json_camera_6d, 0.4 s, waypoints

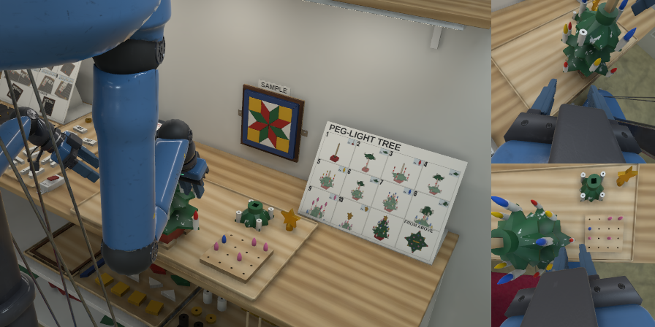R -133 69 1368, 12 59 80, 92 23 -30, 25. L -416 17 1464, 68 56 47, 15 52 -84, 62. Base. Camera 989, 4 -85 -52
{"right": {"position": [-0.133, 0.069, 1.368], "rotation": [0.362, -0.774, 0.519, 0.925, 0.230, -0.303], "gripper": 0.025}, "left": {"position": [-0.416, 0.017, 1.464], "rotation": [0.716, -0.644, -0.271, 0.148, 0.519, -0.842], "gripper": 0.062}, "base": [0.000, 0.000, 0.000]}

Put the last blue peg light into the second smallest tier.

{"right": {"position": [-0.060, 0.172, 1.468], "rotation": [0.361, -0.776, 0.517, 0.924, 0.226, -0.307], "gripper": 0.025}, "left": {"position": [-0.415, 0.017, 1.464], "rotation": [0.716, -0.644, -0.271, 0.148, 0.519, -0.842], "gripper": 0.062}, "base": [0.000, 0.000, 0.000]}
